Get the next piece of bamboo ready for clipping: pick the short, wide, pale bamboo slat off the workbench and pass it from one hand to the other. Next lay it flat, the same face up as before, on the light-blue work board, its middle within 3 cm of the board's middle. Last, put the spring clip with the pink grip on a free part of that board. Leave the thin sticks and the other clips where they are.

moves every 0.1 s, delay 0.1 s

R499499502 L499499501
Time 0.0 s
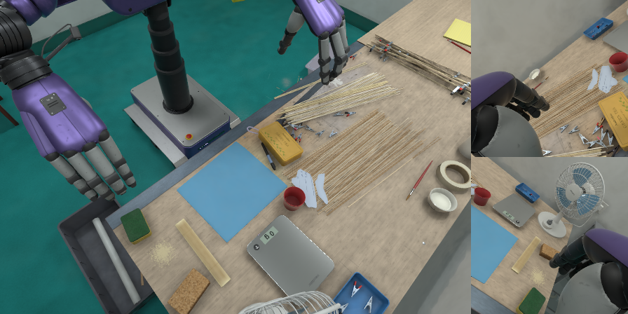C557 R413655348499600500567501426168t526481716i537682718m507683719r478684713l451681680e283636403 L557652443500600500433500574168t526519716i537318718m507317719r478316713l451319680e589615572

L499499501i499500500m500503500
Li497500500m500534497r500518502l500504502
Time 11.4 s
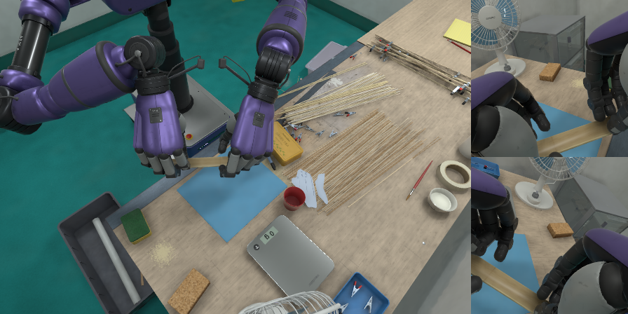C557 R456687367508600504507503400009t527564717i536596719m507601718r478599713l451598691e332653392 L487693369455589497495501600025t529454696i529381697m511424630r483430616l463432605e547625525

L499506502
hold
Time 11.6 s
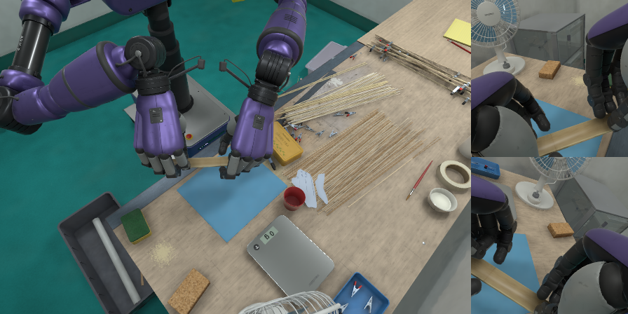C557 R457687367508600504507503400009t527564717i536596719m507601718r478599713l451598691e332653392 L487695369454589497495501600025t529454696i529381697m511424630r483430616l463432605e547626525

hold
L500498501
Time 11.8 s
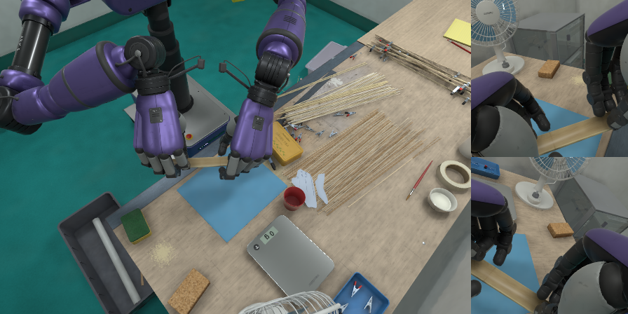C557 R457687367508600504507503400009t527564717i536596719m507601718r478599713l451598691e332653392 L487695369454589497495501600025t529454696i529381697m511424630r483430616l463432605e547627526

Lt500497500i500504501
Lt500496500
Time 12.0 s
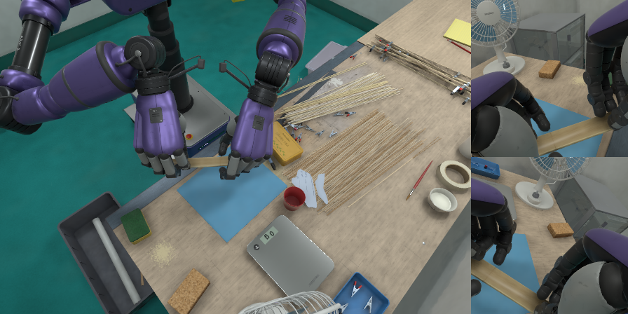C557 R456687367508600504507503400009t527564717i536596719m507601718r478599713l451598691e332653392 L487695369454589497495501600025t529454696i529382698m511424630r483430616l463432605e547627526

Li500505500
Lt501494500i501506500
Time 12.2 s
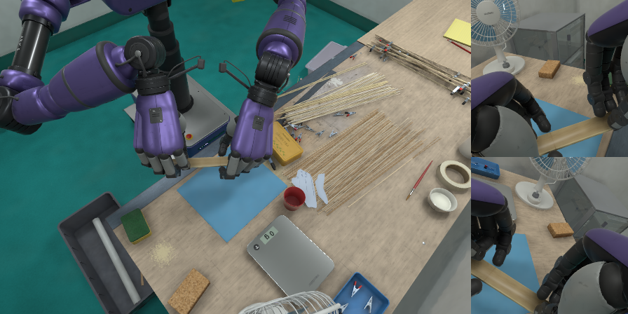C557 R456687367508600504507503400009t527564717i536596719m507601718r478599713l451598691e332653392 L487695369454589497495501600020t529451696i529385698m511424630r483430616l463432605e547627526

Lt501495500i501506500
Li501506500
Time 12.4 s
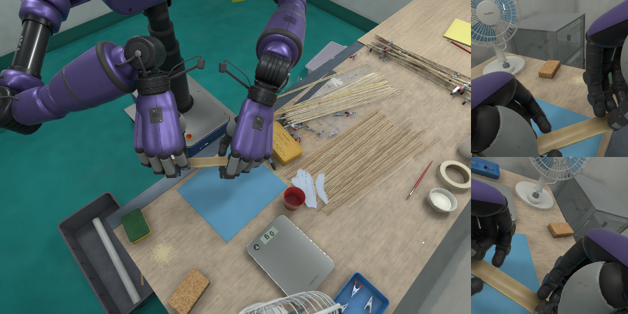C557 R456687367508600504507503400009t527564717i536596719m507601718r478599713l451598691e332653392 L487695369454589497495501600015t529448696i530388699m511424630r483430616l463432605e547627526

Lt500502499i500501499
Lt501496498i501507497m500500498r500500497l500500498
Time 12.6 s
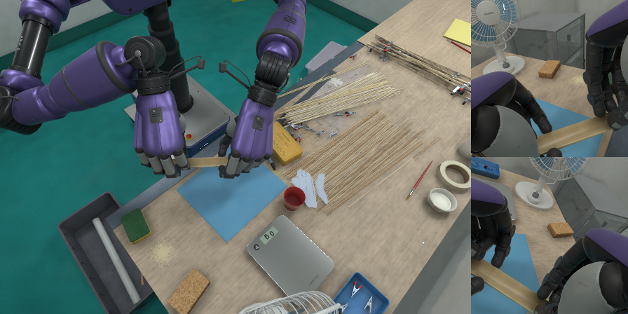C557 R456687367508600504507503400009t527564717i536596719m507601718r478599713l451598691e332653392 L487695369454589497495501600015t529448696i530389699m511424630r483430616l463432605e547627526

Lt501489496i502513494m500501494r500500495l501500495
Lt501483495i502517493r500500495
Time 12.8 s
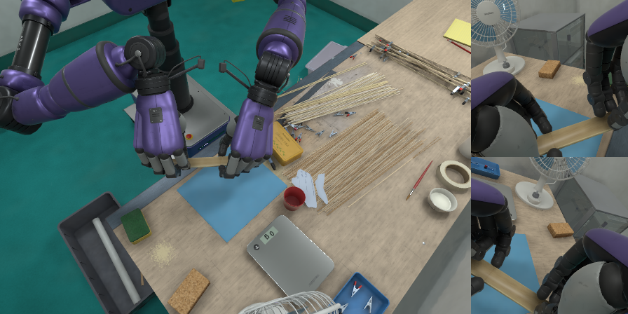C557 R457687367508600504507503400009t527564717i536596719m507601718r478599713l451598691e332653392 L487695369454589497495501600013t530447695i530391697m511424628r483430613l463432603e547627526

Li502515493m500500494r500500495l501499496
Lt502483495i503516493m500500494r500500495l501499496
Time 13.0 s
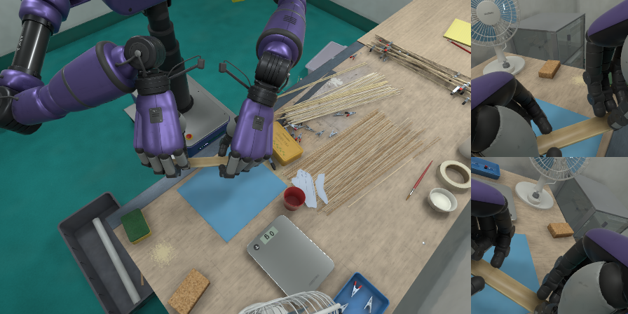C557 R457687367508600504507503400009t527564717i536596719m507601718r478599713l451598691e332653392 L487696369454589497495501600012t529446695i530391697m511425624r483430610l463431600e547627526

Lt502483495m500500494r500499495l501499496
Lm500500495r500499495l501499496
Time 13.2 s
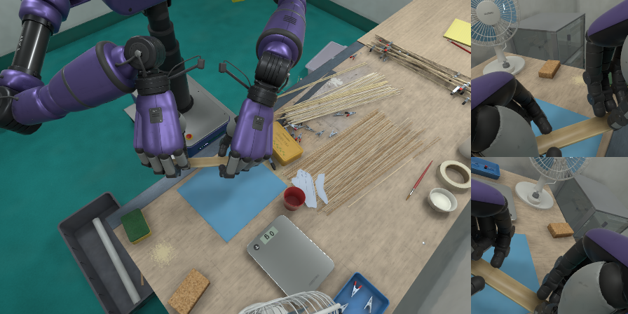C557 R456687367508600504507503400009t527564717i536596719m507601718r478599713l451598691e332653392 L487696369454589497495501600012t530446695i530391697m511425619r483430607l463430597e547627526

Lm500500495r499499495l500499496
Rt502524492 Lt501484495m500500495r499499495l500499496
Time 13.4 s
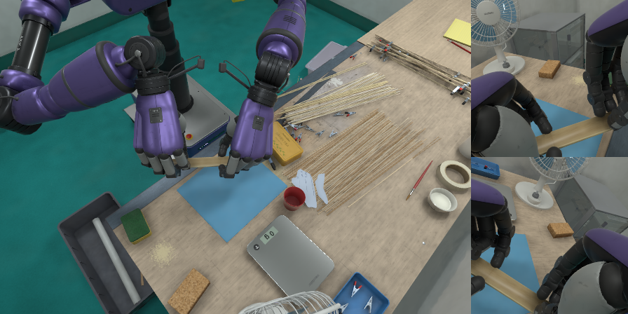C557 R456687367508600504507503400009t527564717i536596719m507601718r478599713l451598691e332653392 L487695369454589497495501600012t530446695i530391697m511425616r483429604l463430594e547627526

Rt502518494i500493497m500497499r501499499l500503500 Lm500499495r499499495l500499496
Rt500504498i500503499m500502500r500504499l500508500
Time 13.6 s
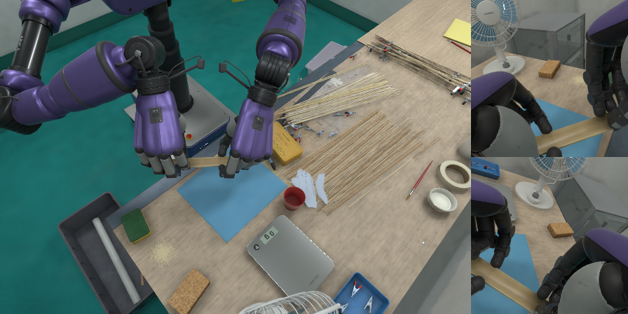C557 R456687367508600504507503400009t527564717i536596719m507601718r478599713l451599691e332653392 L487695369454589497495501600012t530446695i530391697m511424613r483429601l462429592e547627526

Rt500495500i500509501m500505501r501505499l500511500 Lm500498497r499498498l500499497
Rt500493501i500510501m500505501r500505500
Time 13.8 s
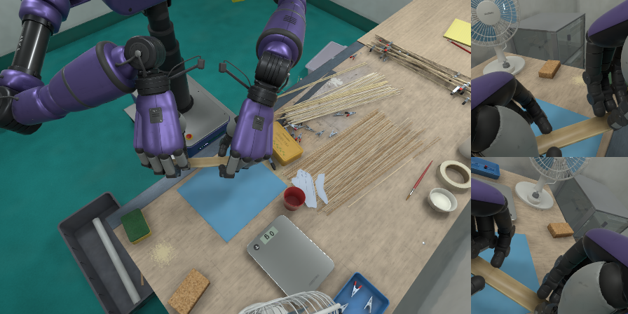C557 R456687367508600504507503400011t527565716i536599718m507603718r478602712l451606691e332653392 L487695369454589497495501600012t530446695i530391697m511423611r483429600l462428590e547626526

Rt500491501r500505500 Lm500498498r500497499l500498499
R499497500t500494501i500505501m500504501r500506500l501504500
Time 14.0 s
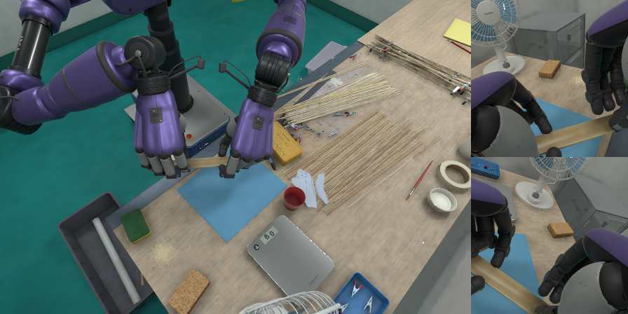C557 R456687367508600504507503400022t526558718i537606719m507606719r478605713l451610691e332653392 L487695369455589497495501600013t529446695i530391697m511422610r482427599l462427589e547627526

R497489500t500489500i500511500m500511500r500513500l501512500 Lr500497499
R493478498t500482500i500518500m500516500r500520500l500519500
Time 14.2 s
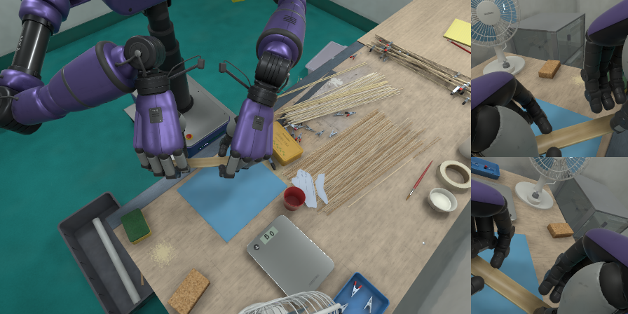C557 R456686366508600504507503400030t526554718i537609720m507610719r478610712l452614691e332653392 L487696369455589497495501600013t529446695i530391697m511421609r483426599l461426589e547627526

R485471495t500476500i500524500m500516499r500518500l500524500e497485495
R475469491t500477500i500523500m500518500r500523500l500520500e483472493 L500498502500499500500
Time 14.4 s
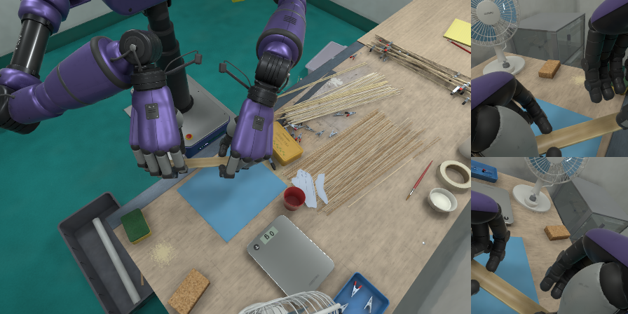C557 R453680365508600503507503400057t526540718i537624720m507622719r478624712l452629691e330649391 L487695369454589497495501600013t529446695i530391697m511421609r483425598l461426589e547627525

R465470486m500517500l500514500e472471496 L503499502500497500500
R458472483l500507500e466480501 L507499501500495500500
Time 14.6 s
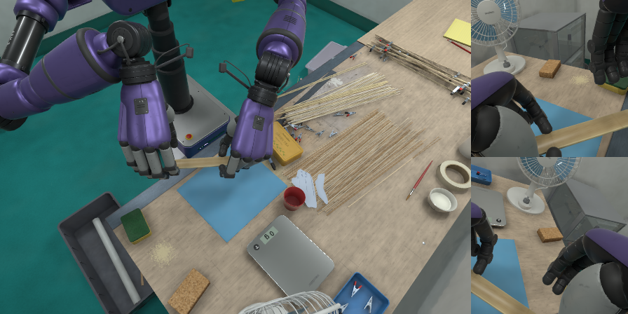C557 R446673362508600503507502400082t526527718i537637720m507633719r478637713l452640691e322642390 L488696369454589496493501600013t529446695i530391697m511421609r483425598l461426589e548626526

R455477482m500506500e464484504 L511500501499493499500
R453481481 L513502502499491499500
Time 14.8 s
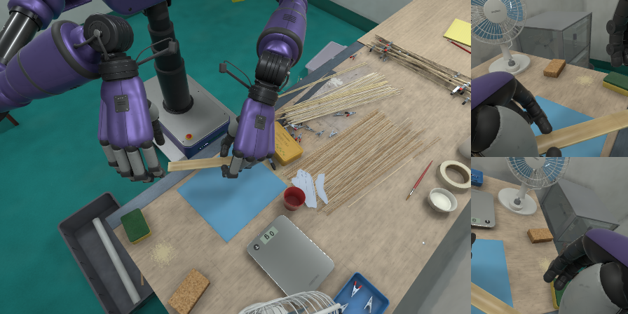C557 R436668358509600503507503400088t526525718i537639719m507638719r478640712l452643691e312637391 L490696369455589494488501599013t529446695i530391697m511421609r483425598l461426589e549625527

R453483481 L516504502500489499500
R453485481 L518504501500488499500
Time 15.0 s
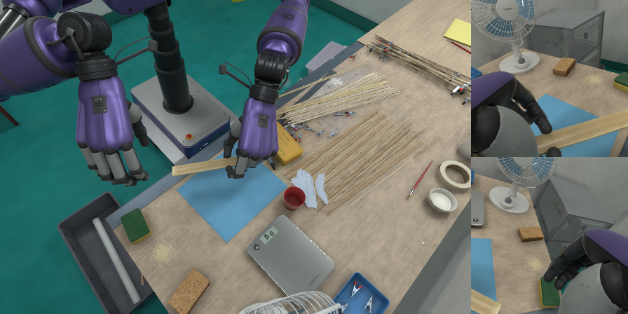C557 R426664354509600504508503400088t526525718i537639719m507639719r478640712l452643691e301633394 L494697369456589490479501598013t529446695i530391697m511421609r483425598l461426589e552623529

R457488483 L521507501500486499500
R463490485 L521512501500484498500e499498499
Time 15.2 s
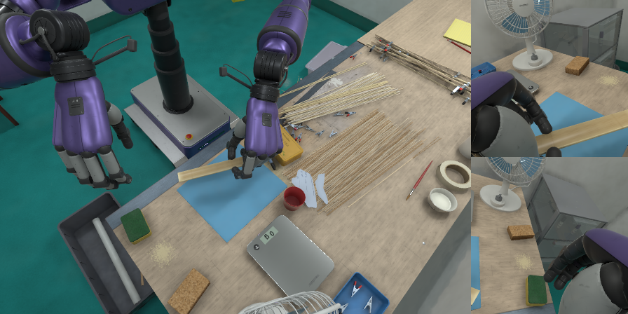C557 R418662351509600504508503400088t526525718i537639719m507639719r478640712l452643691e295631396 L498698368458590486471502596013t529446695i530391697m511421609r483425598l461426589e553622530

R471492488 L518515502500485498500e496500496
R478494491 L515515502500486498500
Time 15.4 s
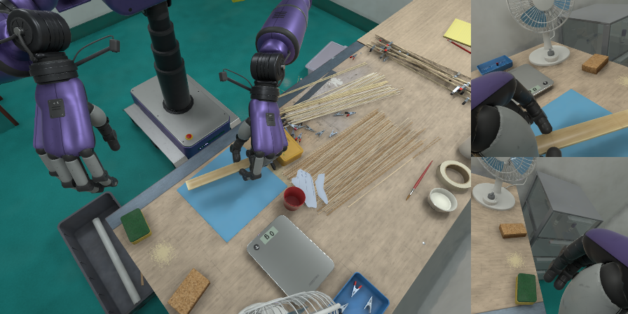C557 R410660348509599505508504400088t526525718i537639719m507639719r478640712l452643691e284626401 L504702368461590479457502590013t529446695i530391697m511421609r483425598l461426589e556620531

R488496496 L512517501501488498500
L509519501501491499500
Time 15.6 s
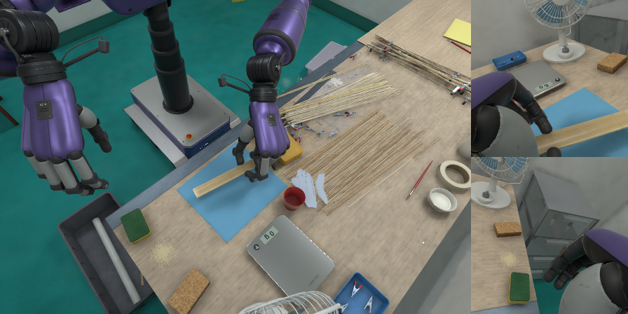C557 R407659346509599505508504400088t526525718i537639719m507639719r478640712l452643691e282625402 L507706367464590475448503585013t529446695i530391697m511421609r483425598l461426589e555620531

R499500501 L506521501501495499500
L504521502e489516493
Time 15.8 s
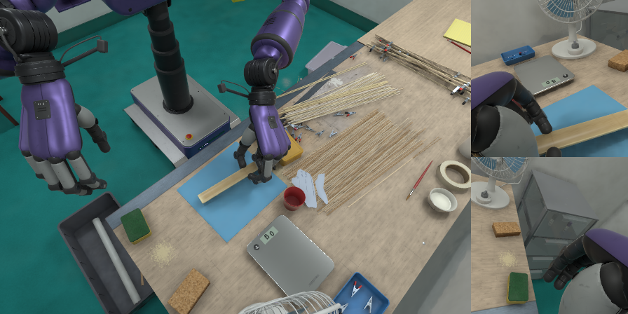C557 R407660346509600504507504400088t526525718i537639719m507639719r478640712l452643691e282625402 L509711367465590474444502583013t529446695i530391697m511421609r483425598l461426589e555623531

L501516502
L500510502
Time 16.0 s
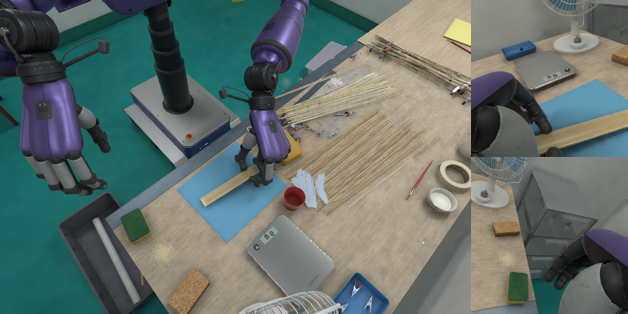C557 R407660346508600504507503400088t526525718i537639719m507639719r478640712l452643691e282625402 L510715367465590474444502583013t529446695i530391697m511421609r483425598l461426589e554625530

L499505502
hold
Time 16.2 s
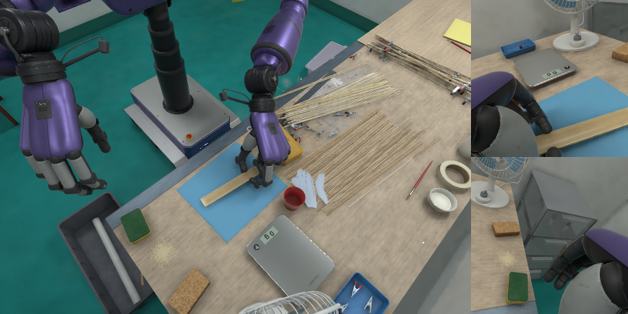C557 R407660346508600504507503400088t526525718i537639719m507639719r478640712l452643691e282625402 L510716367466590474444502583013t529446695i530391697m511421609r483425598l461426589e554625530

hold
Lt501492498i501509497
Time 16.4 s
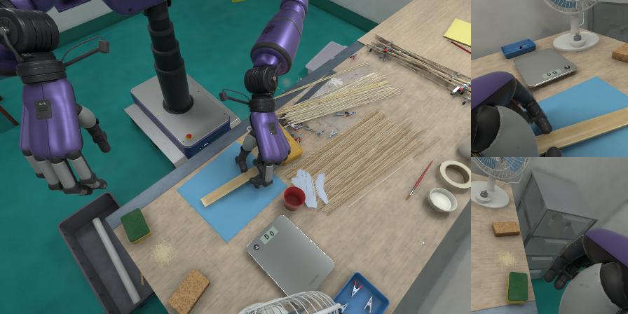C557 R407660346508600504507503400088t526525718i537639719m507639719r478640712l452643691e282625402 L510716367466590474444502583013t529446695i530391697m511421609r483425598l461426589e554625530

Lt500500501i500501500
Lt500502500i500499500
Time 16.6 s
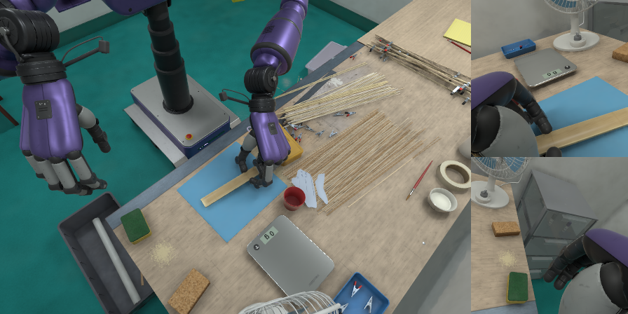C557 R407660346508600504507503400088t526525718i537639719m507639719r478640712l452643691e282625402 L510716367466590474444502583014t530446695i530391698m511421609r483425598l461426589e554625530

Lt500503500i500497500
Lt499504500i500497500
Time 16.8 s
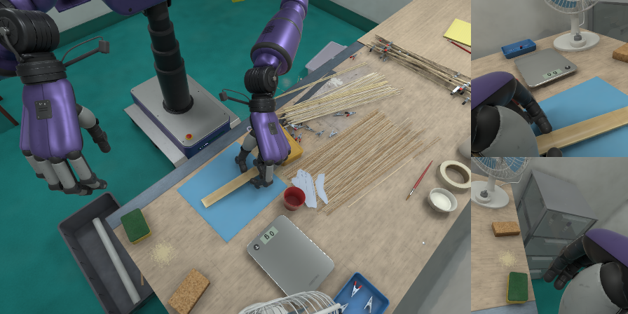C557 R407660346508600504507503400088t526525718i537639719m507639719r478640712l452643691e282625402 L510716367466590474444502583016t530448695i530389698m511421609r483425598l461426589e554625530

Lt499503500i500497500
Lt499503500
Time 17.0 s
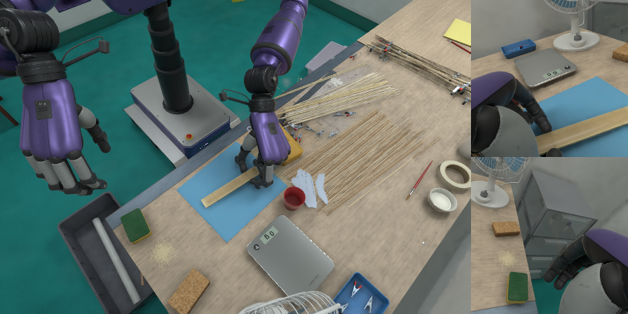C557 R407660346508600504507503400088t526525718i537639719m507639719r478640712l452643691e282625402 L510716367466590474444503583018t530449695i530388698m511421609r483425598l461426589e554625530

hold
Lr501500500l499500500
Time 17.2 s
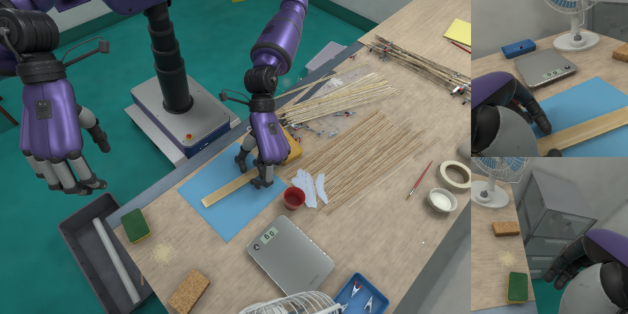C557 R407660346508600504507503400088t526525718i537639719m507639719r478640712l452643691e282625402 L510716367466590474444503583019t530450695i530387697m511421609r483425598l461426589e554625530

Lt499502501
L499496502t499502501i499499500
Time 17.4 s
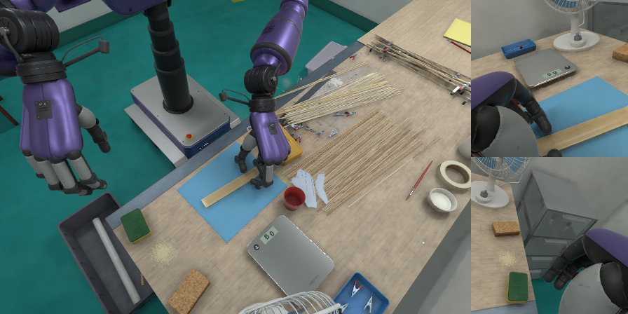C557 R407660346508600504507503400088t526525718i537639719m507639719r478640712l452643691e282625402 L510716367466590474444503583020t529450694i530387697m511421609r484425598l460426589e554625530

L500489503t499502501
L502479505t500500501m500501504r500501503l501500502
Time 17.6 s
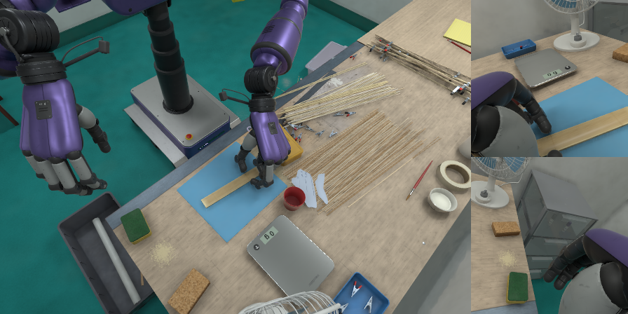C557 R407660346508600504507504400088t526525718i537639719m507639719r478640712l452643691e282625402 L510714367466590474444503583022t529452695i530386697m511421609r484425598l460426589e554625531

L506471510500501500500t500499500i500499500m500501510r499501503l502505505e505489502
L513470516501505498500m500501510r499503510l502503506
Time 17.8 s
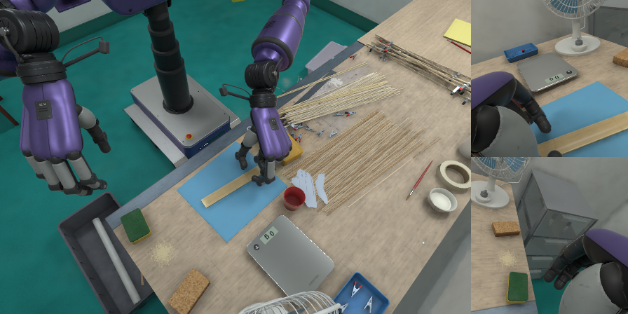C557 R407660346508600504507504400088t526525718i537639719m507639719r478640712l452643691e282625402 L512708369466590473444504583021t529451696i529386697m511422614r484426601l461428591e557621533

L520470523502510496500m500500511r499502506l502503509
L526473529503513495500t501491500i501508500m500501512r499503513l501502511
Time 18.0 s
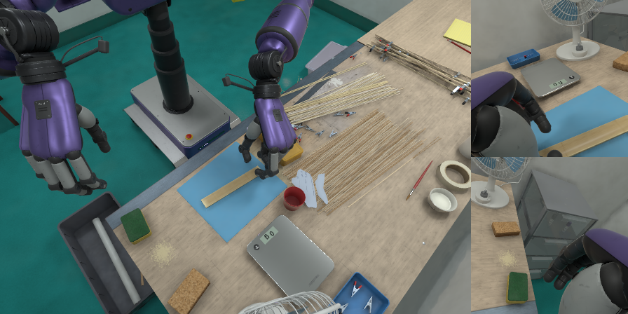C557 R407660346508600504507504400088t526525718i537639719m507639719r478640712l452643691e282625402 L516702373468592476449506586021t529451695i529385698m511423621r483428607l462430596e562616537

L529477533503514495500t501498500i500501500m500501509e522489522
L531483535503515495500t501493499i501506498m500501502r500501503l501500502e521492523
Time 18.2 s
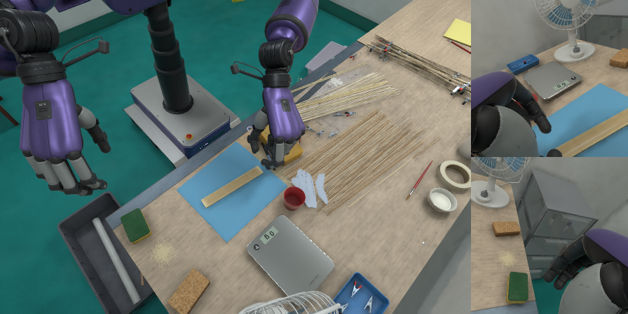C557 R407660346508600504507504400088t526525718i537639719m507639719r478640712l452643691e282625402 L523697380471593479459507591013t530446696i530390698m511424629r482430614l462432604e569611543

L533487536503515495500t500498500i500505500m500500502r500500502l501500501e520498524
L534491537504515495500i500504501m500500501e518505524
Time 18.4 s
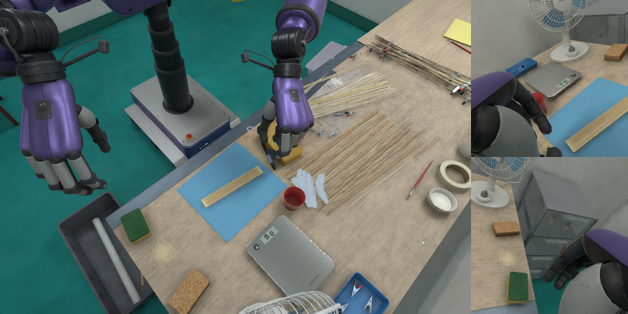C557 R407660346509600504507504400088t526525718i537639719m507639719r478640712l452643691e282625402 L530694388474595483469508595010t530444695i530391697m511424628r483429614l463432603e575609551

L533495537504514495500i500503502e516509523
L533499537503514495500t499498500i500504500e514511520
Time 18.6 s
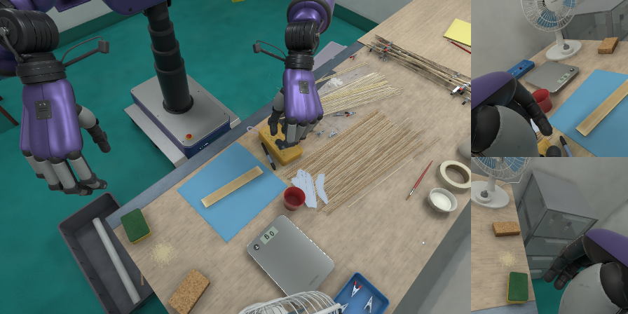C557 R407660346508600504507504400088t526525718i537639719m507639719r478640712l452643691e282625402 L538693396477597487480508598009t530444696i530393698m511424629r482430616l463432605e580608558

L532502537503514495500t499497500e513514521
L533505537504514495500t500496500e510517518
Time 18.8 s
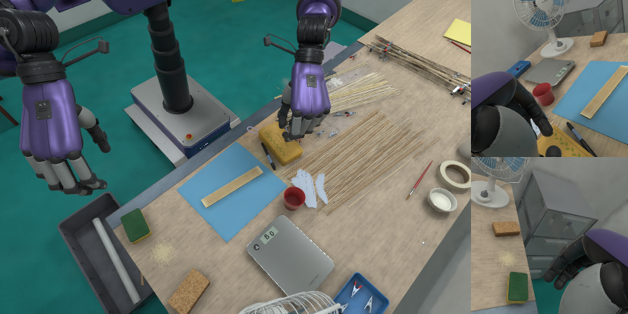C557 R407660346509600504507504400088t526525718i537639719m507639719r478640712l452643691e282625402 L546693404481598490491508599006t529442695i530395698m511424629r482430616l463432605e585609565

L532510536504514495500t501497499i501505498m500500499r500500499l500499499e508520516
L528514532503513496500t501492497i502510496m500500495r500500495l501499496e505521510
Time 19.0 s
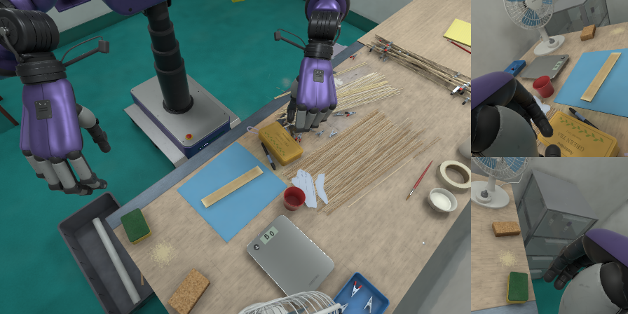C557 R407660346509600504507503400088t526525718i537639719m507639719r478640712l452643691e282625402 L553695412485599493503507600003t529440695i531396698m511424629r482430616l463432604e588611571

L523518527503511496500t500501500i500502500m499500500r500500499l500500499
L516519519503507497500t500497499i501503499m499500498r500500498l501500498
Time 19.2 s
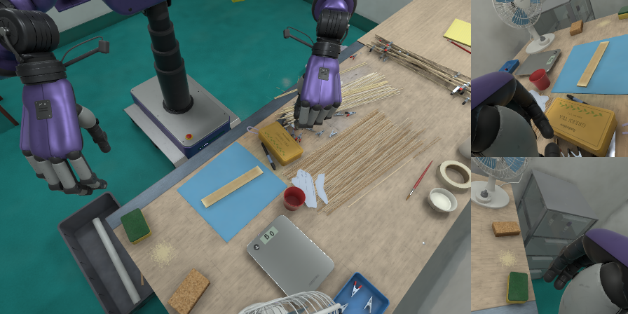C557 R407660346508600504507503400088t526525718i537639719m507639719r478640712l452643691e282625402 L559699418488599495512506599000t530436694i532402696m511424626r483430613l463431602e590613575

L509519512503503499500t499503502i499494502m499499504r500500503l500500502
L504515506t500501501i500496501
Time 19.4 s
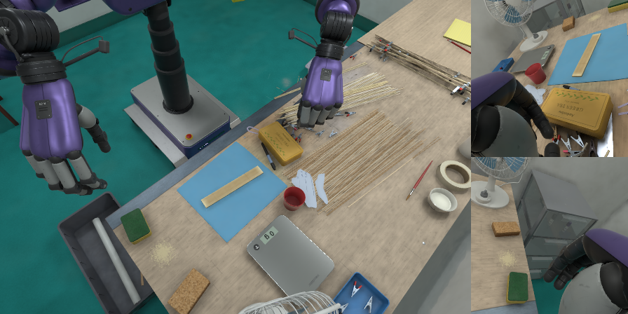C557 R407660346508600504507503400088t526525718i537639719m507639719r478640712l452643691e282625402 L561704421489599497515505599000t529437694i532401696m511424627r483430613l463431602e591616577

L502506503l500500502
hold
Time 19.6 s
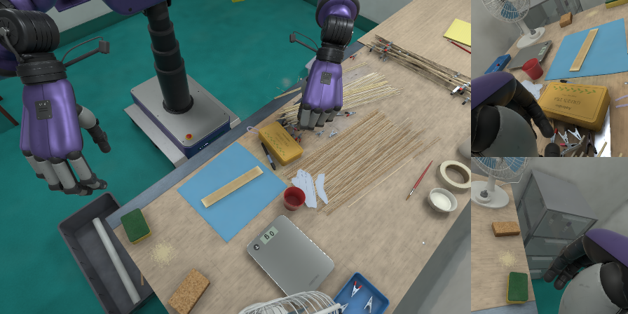C557 R407660346508600504507503400088t526525718i537639719m507639719r478640712l452643691e282625402 L562706421488599498515504599002t529439695i532397698m510423630r483430615l463431604e591618577

L499498501
hold
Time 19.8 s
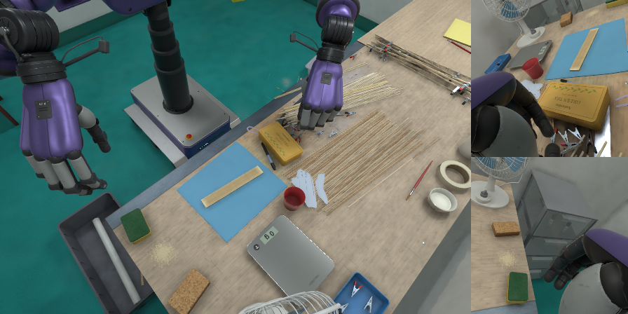C557 R407660346508600504507503400088t526525718i537639719m507639719r478640712l452643691e282625402 L562705421489599498515504599003t529439695i532397698m510423630r483430615l463431604e590617577

L496501501
L489501503
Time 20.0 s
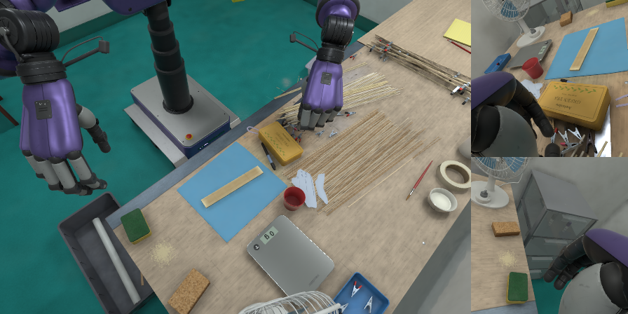C557 R407660346508600504507503400088t526525718i537639719m507639719r478640712l452643691e282625402 L562706421489599498514504599003t529439695i532397698m510423630r483430615l463431604e590617576

L487504503500500499500m499500500
L492509502
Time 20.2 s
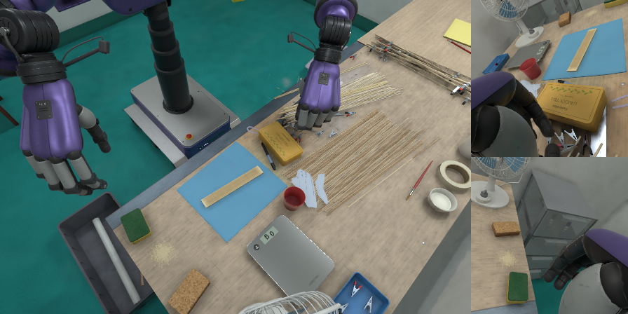C557 R407660346508600504507503400088t526525718i537639719m507639719r478640712l452643691e282625402 L559707422489599498514504599003t529439695i532397698m510423630r483430615l463431604e590617576

L496512502500501499500e494511487
L498513502
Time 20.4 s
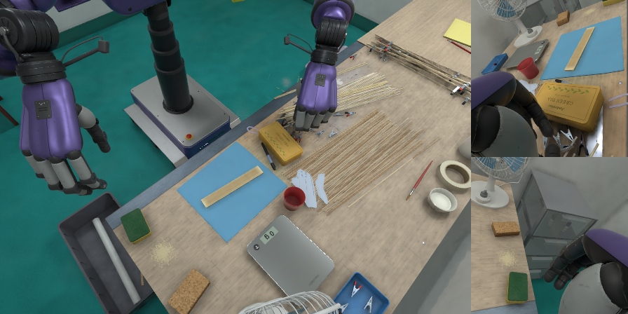C557 R407660346508600504507503400088t526525718i537639719m507639719r478640712l452643691e282625402 L558710422490600498515503599003t529439695i532397698m510423630r483430615l463431604e590618576

L499508501
L499506501i501500500
